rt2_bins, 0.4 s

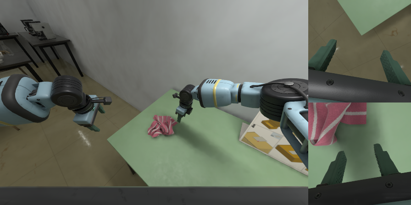R 545 -179 915, 5 -2 -100, 74 -67 5, 51. L 410 252 1061, 26 1 -97, -97 0 -26, 80. Base. Head 0 42. Camera 112 0 1439, 74 0 -67, 0 -100 0

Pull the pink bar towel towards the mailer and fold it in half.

0 149 141 103 131 136 97 138 128 128 128 128 128 128 69 128 128 128 128 128
